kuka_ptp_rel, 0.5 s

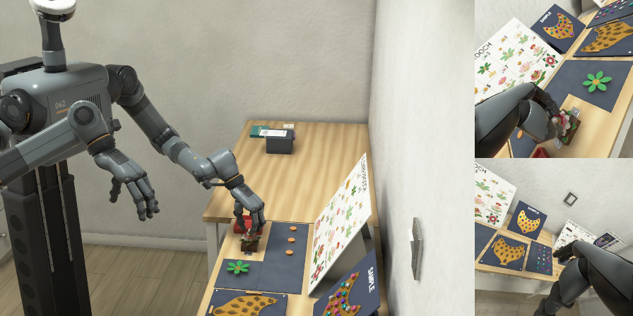R joints 31 67 -17 131 54 -90 52, 539 -238 357, 0 0 -100, 100 0 0, 96, tips 17 -13 122, 29 106 123, 6 107 125, -18 107 121. L joints 4 34 -25 108 13 -66 34, 546 242 66, -2 2 -100, -100 2 2, 19, tips 16 -29 124, 25 -64 125, 6 -65 124, -13 -40 66. Torso joints 738. Base. Camera 1413 -1120 967, -51 77 -38, 84 55 -2

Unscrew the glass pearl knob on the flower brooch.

R: PTP_REL {A1 -0.08, A2 0.05, A3 0.10, A4 0.07, A5 0.04, A6 0.00, A7 0.00}
L: PTP_REL {A1 14.49, A2 16.41, A3 -4.28, A4 -11.30, A5 61.59, A6 3.79, A7 -72.06}
L: GRIP(19.7)
